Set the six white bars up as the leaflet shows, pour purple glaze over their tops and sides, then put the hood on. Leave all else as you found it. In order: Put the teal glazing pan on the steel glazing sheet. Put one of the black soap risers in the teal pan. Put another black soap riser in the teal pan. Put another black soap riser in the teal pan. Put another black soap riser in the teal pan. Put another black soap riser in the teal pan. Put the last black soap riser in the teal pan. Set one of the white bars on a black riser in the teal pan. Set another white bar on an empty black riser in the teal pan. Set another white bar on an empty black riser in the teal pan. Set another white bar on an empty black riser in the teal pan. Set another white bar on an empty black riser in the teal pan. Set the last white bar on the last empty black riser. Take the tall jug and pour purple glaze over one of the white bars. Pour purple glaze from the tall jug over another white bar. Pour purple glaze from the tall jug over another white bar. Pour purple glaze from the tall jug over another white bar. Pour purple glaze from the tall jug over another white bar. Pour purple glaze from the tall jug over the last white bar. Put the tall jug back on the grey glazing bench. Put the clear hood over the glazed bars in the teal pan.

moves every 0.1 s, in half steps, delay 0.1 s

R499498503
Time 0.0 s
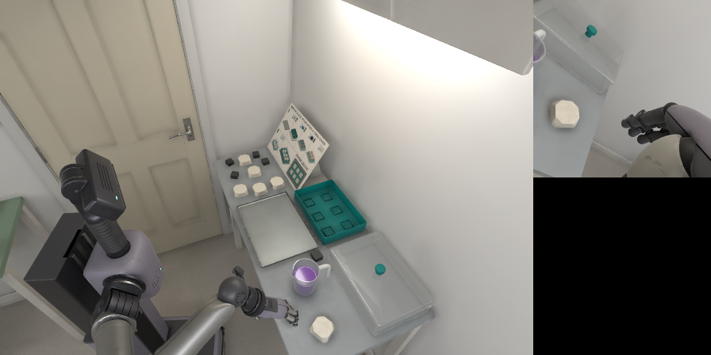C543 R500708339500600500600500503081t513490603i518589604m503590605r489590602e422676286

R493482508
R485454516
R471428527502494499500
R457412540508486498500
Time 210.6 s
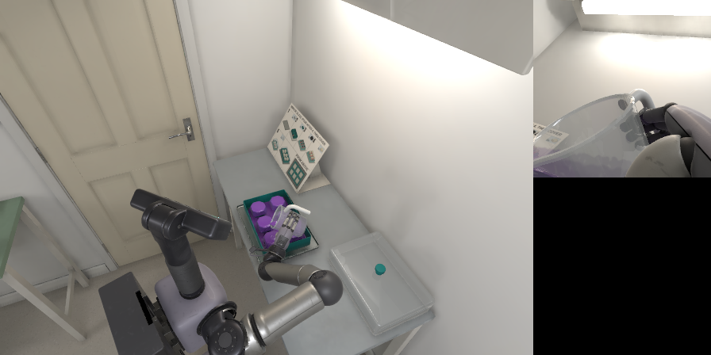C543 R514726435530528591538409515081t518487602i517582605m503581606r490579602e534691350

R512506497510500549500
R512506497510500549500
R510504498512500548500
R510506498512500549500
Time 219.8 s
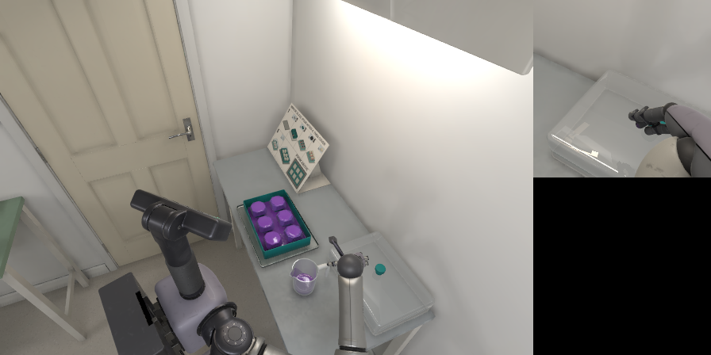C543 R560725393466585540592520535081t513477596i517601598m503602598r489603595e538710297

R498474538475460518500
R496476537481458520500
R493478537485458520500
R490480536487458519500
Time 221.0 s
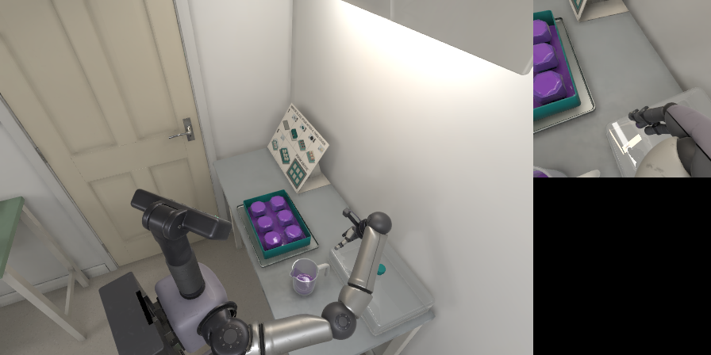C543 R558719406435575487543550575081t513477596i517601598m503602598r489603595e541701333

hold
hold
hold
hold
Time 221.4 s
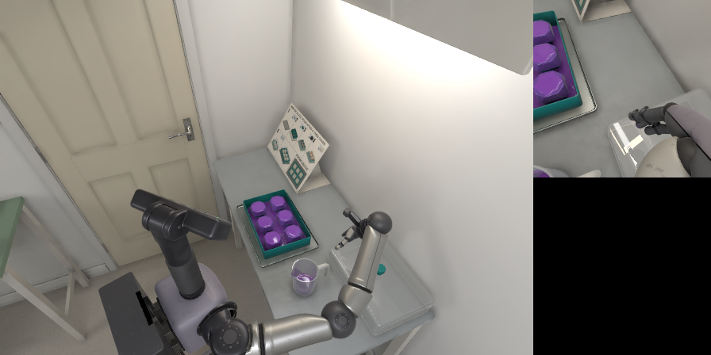C543 R558719406435575487542551575081t513477596i517601598m503602598r489603595e541701334

R496498502
hold
hold
hold
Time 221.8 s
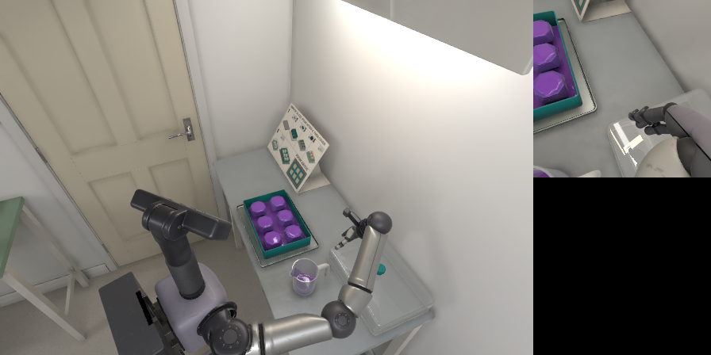C543 R558719406435575487543551575081t513477596i517601598m503602598r489603595e541701334

hold
hold
hold
hold
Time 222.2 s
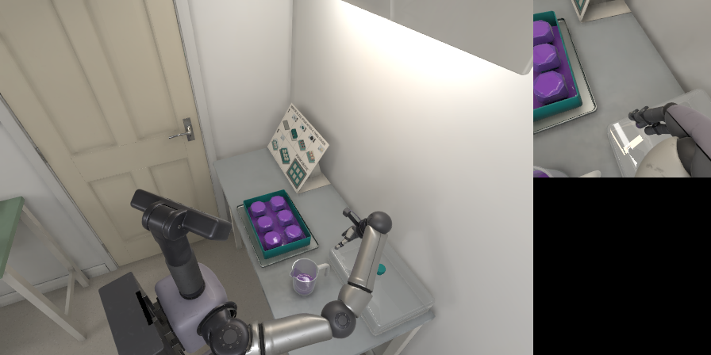C543 R558719406435575487543551575081t513477596i517601598m503602598r489603595e541701334

hold
hold
B501507496
B504519489
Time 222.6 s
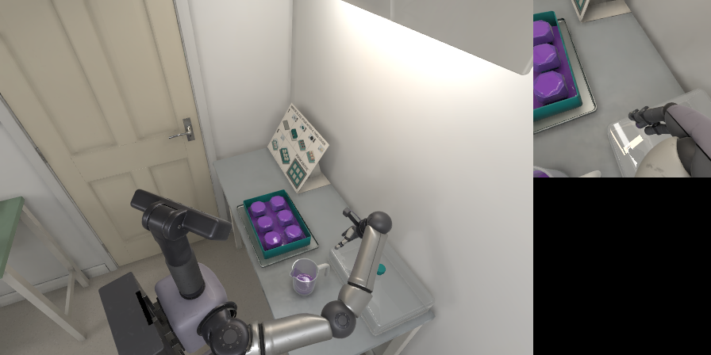C543 R557719406435575487543551575081t513477596i517601598m503602598r489603595e541701334

B507534482
B510545476
B512553471
B513556468
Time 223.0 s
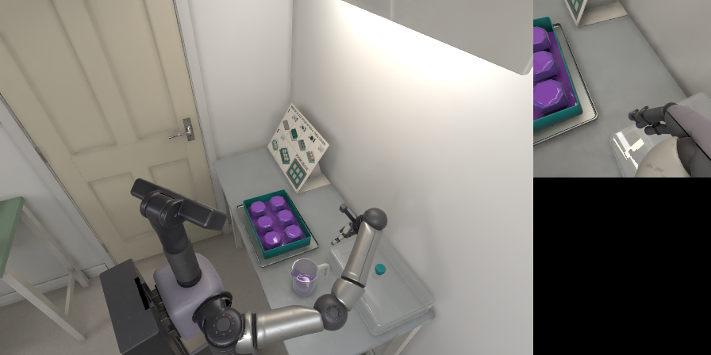C543 R555719412434575490546550573081t513477596i517601598m503602598r489603595e535701341

B513555469
R499500498 B512550472
B509542477
B506530483
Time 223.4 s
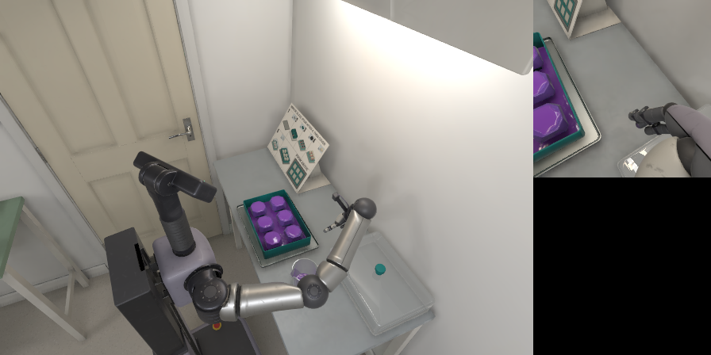C543 R552719424434575496553551568081t513477596i517601598m503602598r489603595e525701354

B503515491
hold
hold
hold
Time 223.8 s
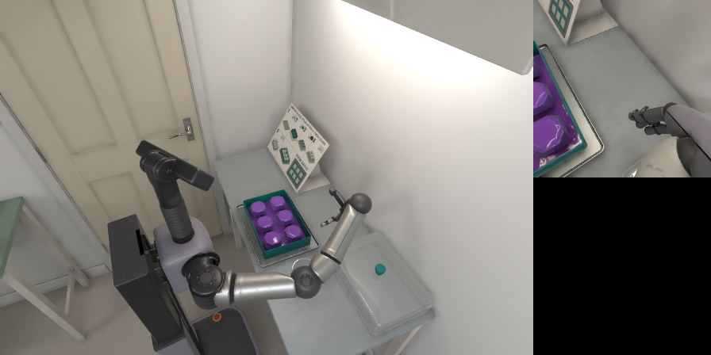C543 R551719428434575498555551566081t513477596i517601598m503602598r489603595e522701359

hold
hold
hold
hold
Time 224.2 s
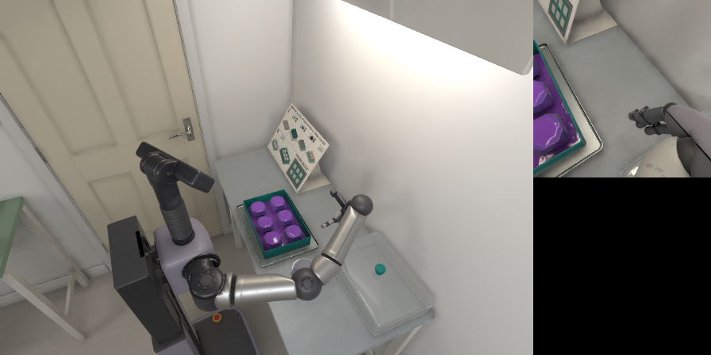C543 R551719427433575498555551566081t513477596i517601598m503602598r489603595e522701359

hold
hold
hold
hold
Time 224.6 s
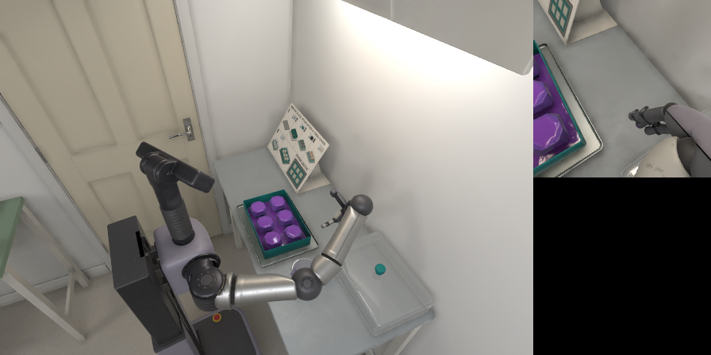C543 R551719427433575498555551566081t513477596i517601598m503602598r489603595e522701359

hold
hold
hold
hold
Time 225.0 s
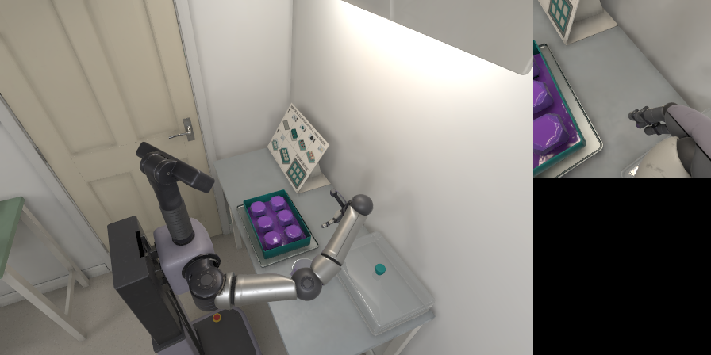C543 R551719427433575498555551566081t513477596i517601598m503602598r489603595e522701359

hold
hold
hold
hold
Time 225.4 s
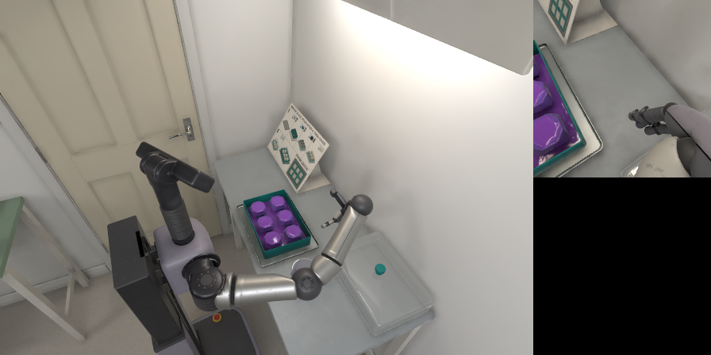C543 R551719427433575498555551566081t513477596i517601598m503602598r489603595e522701359

hold
hold
hold
hold
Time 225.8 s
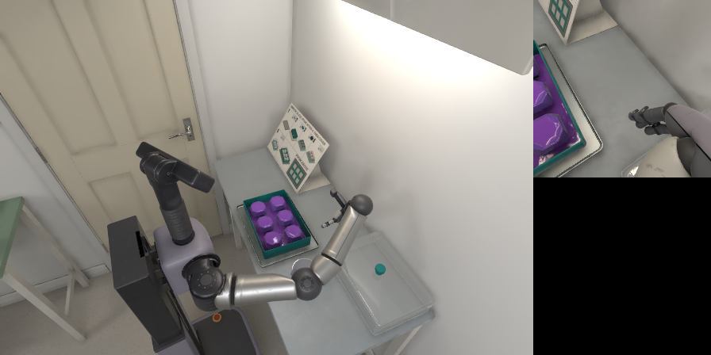C543 R551719427433575498555551566081t513477596i517601598m503602598r489603595e522701359

hold
hold
hold
hold
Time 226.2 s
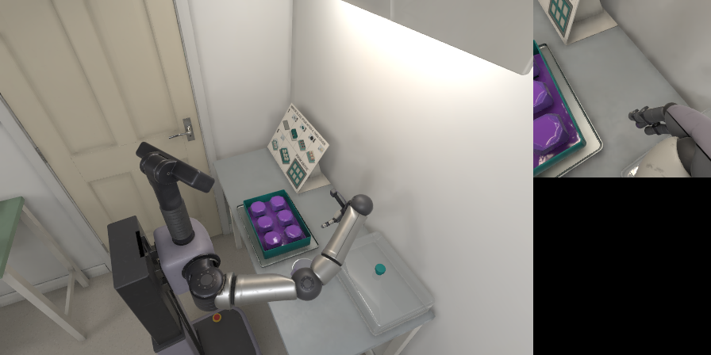C543 R551719427433575498555551566081t513477596i517601598m503602598r489603595e522701359

hold
hold
hold
hold
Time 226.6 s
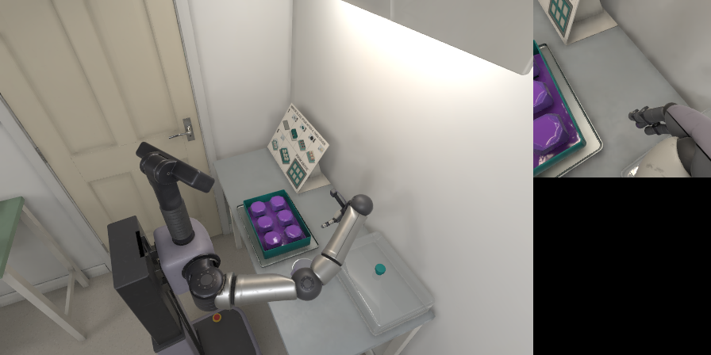C543 R551719427433575498555551566081t513477596i517601598m503602598r489603595e522701359

hold
hold
hold
hold
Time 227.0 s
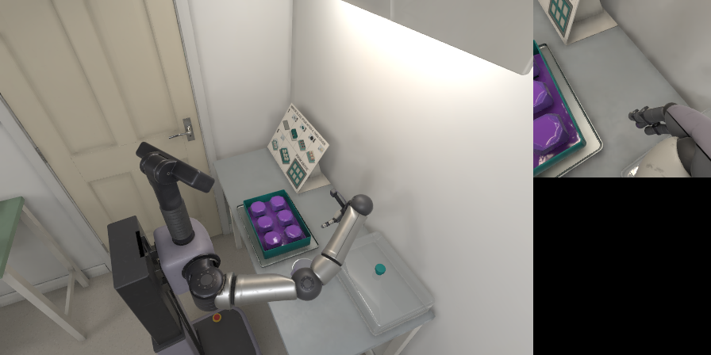C543 R551719427433575498555551566081t513477596i517601598m503602598r489603595e522701359

hold
hold
hold
hold
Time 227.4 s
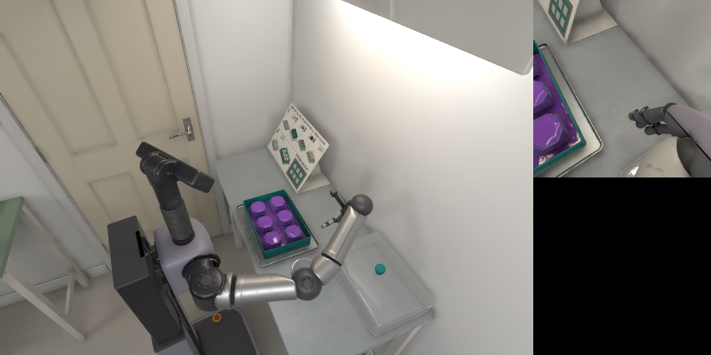C543 R551719427433575498555551566081t513477596i517601598m503602598r489603595e522701359

hold
hold
hold
hold
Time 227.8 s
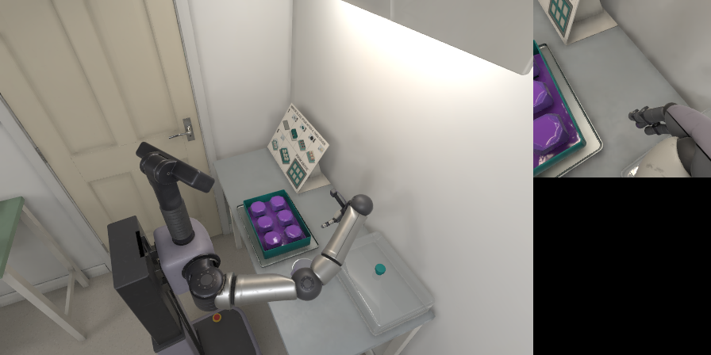C543 R551719427433575498555551566081t513477596i517601598m503602598r489603595e522701359

hold
hold
hold
hold
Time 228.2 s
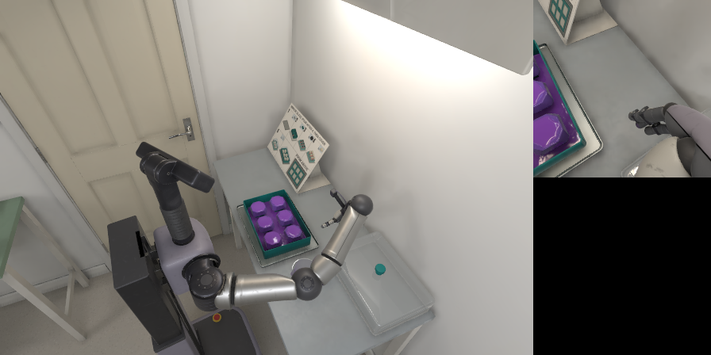C543 R551719427433575498555551566081t513477596i517601598m503602598r489603595e522701359

hold
hold
hold
hold
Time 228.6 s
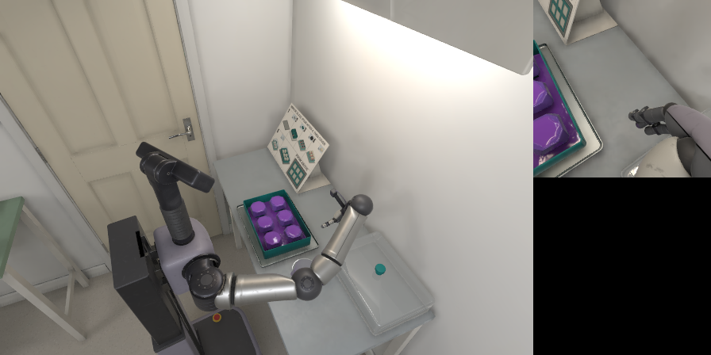C543 R551719427433575498555551566081t513477596i517601598m503602598r489603595e522701359

hold
hold
hold
hold
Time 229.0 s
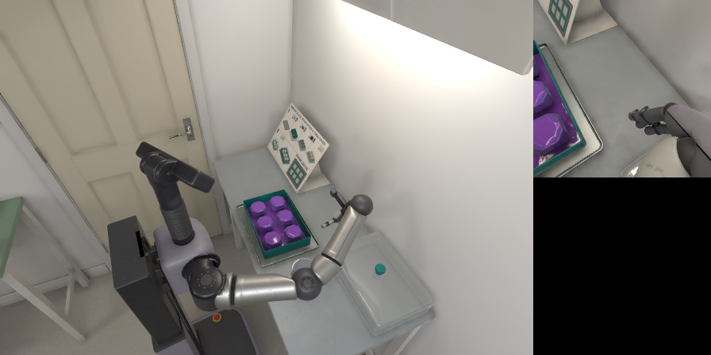C543 R551719427433575498555551566081t513477596i517601598m503602598r489603595e522701359

hold
hold
hold
hold
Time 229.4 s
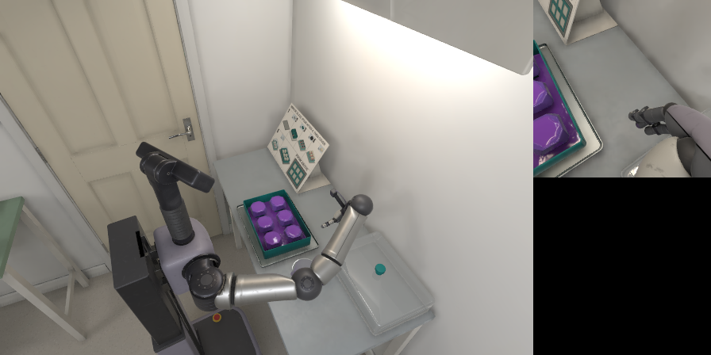C543 R551719427433575498555551566081t513477596i517601598m503602598r489603595e522701359

hold
hold
hold
hold
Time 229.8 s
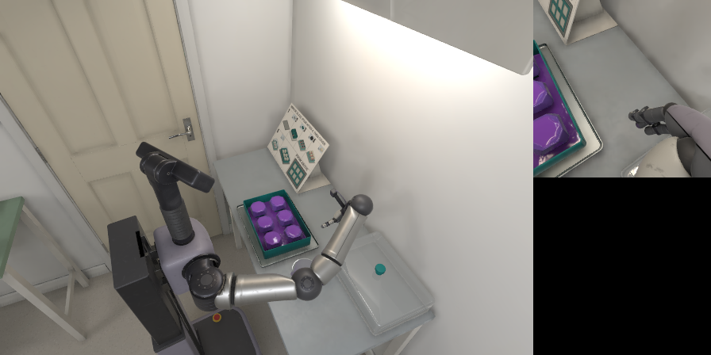C543 R551719427433575498555551566081t513477596i517601598m503602598r489603595e522701359

hold
hold
hold
hold
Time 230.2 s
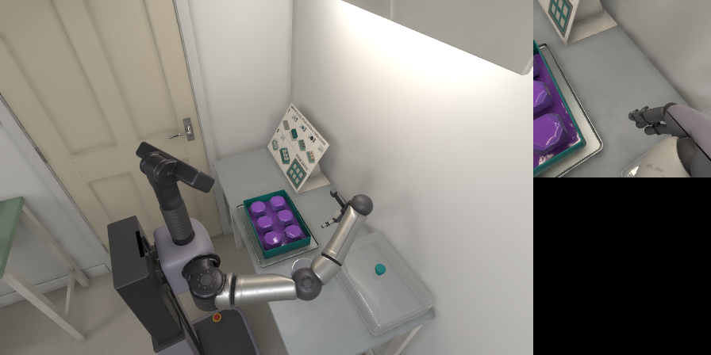C543 R551719427433575498555551566081t513477596i517601598m503602598r489603595e522701359

hold
hold
hold
hold
